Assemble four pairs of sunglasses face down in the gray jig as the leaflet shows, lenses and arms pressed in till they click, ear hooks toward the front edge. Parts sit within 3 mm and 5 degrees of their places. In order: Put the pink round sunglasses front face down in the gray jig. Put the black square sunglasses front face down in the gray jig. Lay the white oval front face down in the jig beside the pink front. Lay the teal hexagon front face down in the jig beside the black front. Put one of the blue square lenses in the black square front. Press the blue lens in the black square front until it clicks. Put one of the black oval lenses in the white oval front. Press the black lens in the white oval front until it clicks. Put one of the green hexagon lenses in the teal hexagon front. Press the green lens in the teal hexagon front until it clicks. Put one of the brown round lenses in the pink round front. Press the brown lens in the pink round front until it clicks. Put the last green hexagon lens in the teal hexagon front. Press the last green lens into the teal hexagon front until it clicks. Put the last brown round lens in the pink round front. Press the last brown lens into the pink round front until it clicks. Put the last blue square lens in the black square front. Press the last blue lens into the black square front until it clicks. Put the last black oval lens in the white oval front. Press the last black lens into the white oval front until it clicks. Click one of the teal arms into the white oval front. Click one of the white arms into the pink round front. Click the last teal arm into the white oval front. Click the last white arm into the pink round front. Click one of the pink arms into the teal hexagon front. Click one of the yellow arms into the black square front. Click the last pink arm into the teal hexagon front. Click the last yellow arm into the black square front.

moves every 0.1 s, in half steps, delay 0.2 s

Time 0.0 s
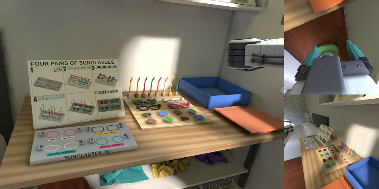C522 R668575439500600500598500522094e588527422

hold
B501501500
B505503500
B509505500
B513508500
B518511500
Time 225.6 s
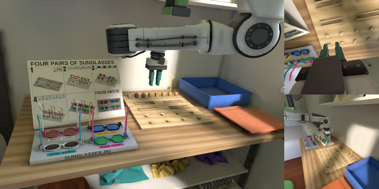C522 R528586501500600500594500534025e492526430

R548500601504502502500e548498597
R548500601e553494594
R548500601
R548502601
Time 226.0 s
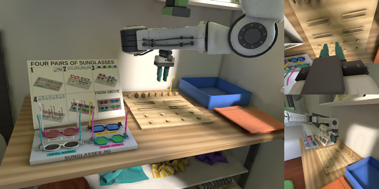C522 R539587523500600501594500534025e503526452

R548502601
R548500601504500502500
R548500597
R542500588504502502500
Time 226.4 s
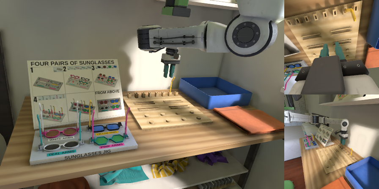C522 R550587545500600501594500534025e519526470

R532504571
R520506548
R509508527
R501506512
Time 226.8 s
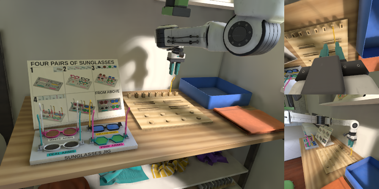C522 R559588561499600502594500533025e536525482

R498504502
hold
hold
hold
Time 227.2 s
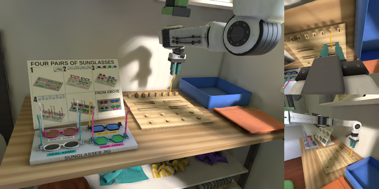C522 R560590564499600503594500533025e538525482

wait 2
R498514500
R498530500498500500500
R500550500e514518502
R500562502e519524504
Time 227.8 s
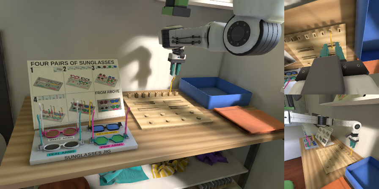C522 R560592564499600503594500533025e539527483

R498566502e520530502
R500560502e520530502
R500546500e516522502
R498530500
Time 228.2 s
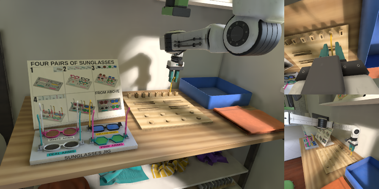C522 R559605564499600502594500533025e544532483

R500514500
hold
hold
hold
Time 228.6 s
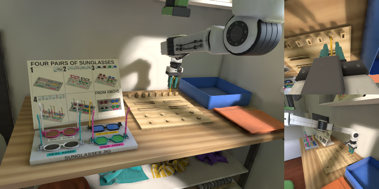C522 R559611564499600502594500533025e545534483

R500500500500500500475
hold
hold
R500498500
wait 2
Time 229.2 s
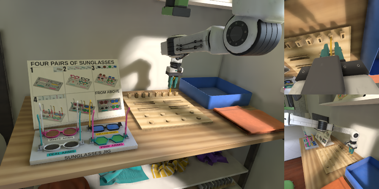C522 R559611564499600502594500533013e545534483

R500496500
R500486500
R500474498
R500460498
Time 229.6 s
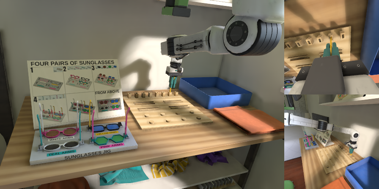C522 R559610564499600502594500533008e545534483

R499452494
R489458475
R476468452
R461484428500498498500e407498444
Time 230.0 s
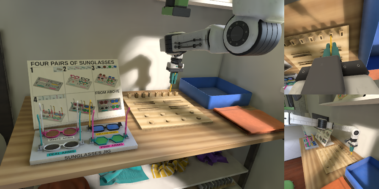C522 R559602563499600503594500533008e538530481

R454494413
R449500403
R449502403496500498500
R449502403
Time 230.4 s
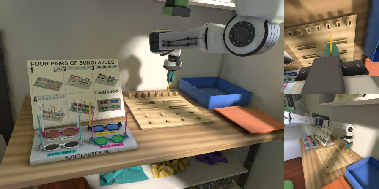C522 R550598548499600504594500534008e517531467

R450500403e432502413
R450500401e438498413
R449500403
R449500403498498500500
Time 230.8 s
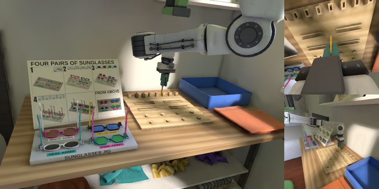C522 R539598527499600503594500534008e502532449

R449500403
R449500403e462494402
R449500403
R449500403496500498500
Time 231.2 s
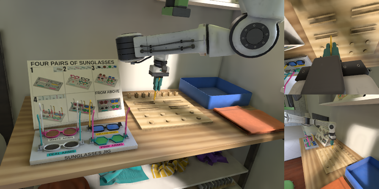C522 R527598507499600502594500535008e492532428

R451502405
R449500405
R447498407e494490396
R441500410e500486399
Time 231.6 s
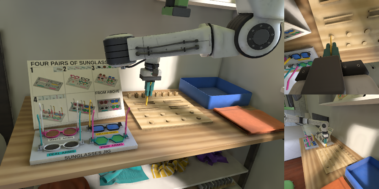C522 R516599486500600501594500534008e488532405

R436500415498498500500e505484405
R432498417e509484408
R432500421e514488416
R438506431e516490430
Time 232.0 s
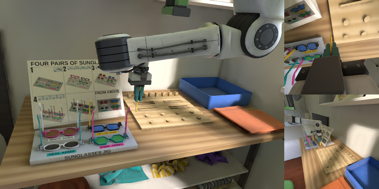C522 R502598467500600500594500535008e488529384

R447510444
R468516465
R488518487
R498514498
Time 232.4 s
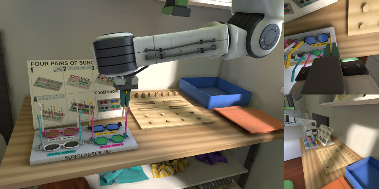C522 R490600453500600500593500535008e491528372

R500506500
hold
hold
hold
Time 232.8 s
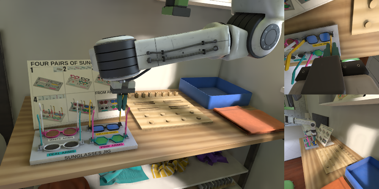C522 R489603453500600500594500535008e491529372

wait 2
R502506500498500500500
R502510498
R502510498498498500500
R500510498
R500510500
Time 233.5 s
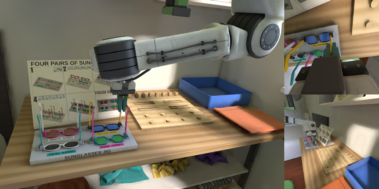C522 R489604452499600499593501536008e491530372

R500510500
R500512500
R500512500
R500516500
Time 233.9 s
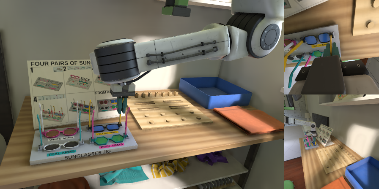C522 R489606452499600499593501536008e492531372

R500518500
R500518500
hold
R500512500
R500508500
R500506500
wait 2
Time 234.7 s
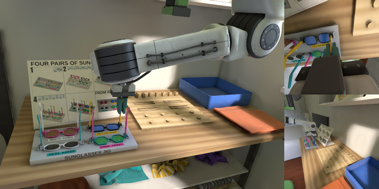C522 R489606453499600498593501536008e492531373

R500500500
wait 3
R500500500500500500540
R500500500500500500540
R500500500500500500540
R500500500500500500539
hold
hold
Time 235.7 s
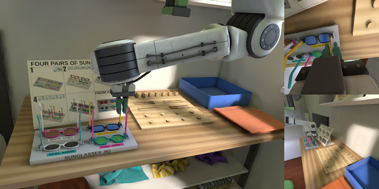C522 R489606453500600498593501536024e492531373

hold
hold
R500494502
R499480506
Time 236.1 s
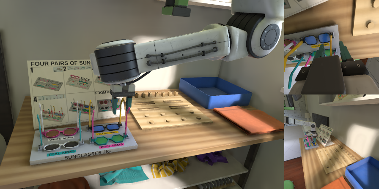C522 R489606453500600498593501536050e492531373

R495458511
R492430519
R491412523
R490402521e486442518
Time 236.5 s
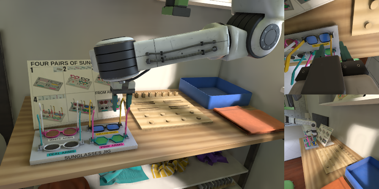C522 R488600454500600498593501536050e490527374

R494400517e489440511
R497402512e493442507
R499416506
R498440502
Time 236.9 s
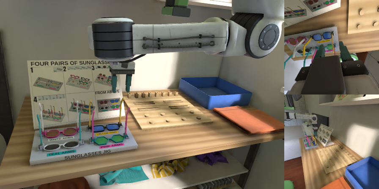C522 R487579459499600499593501536050e488515377

R498464502
hold
R500498500
R500500500
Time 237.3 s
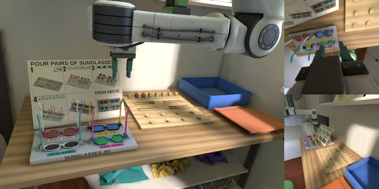C522 R486567459500600499593501536050e488510378

hold
hold
hold
hold
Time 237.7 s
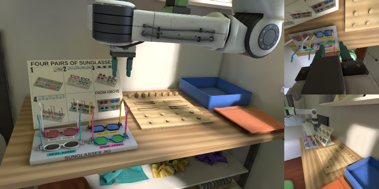C522 R486567459500600498593501536050e488510378

hold
hold
hold
hold
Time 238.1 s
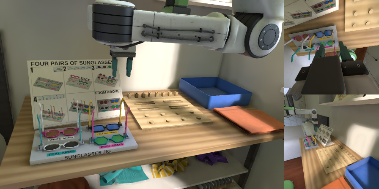C522 R486567459500600498593501536050e488510378

done
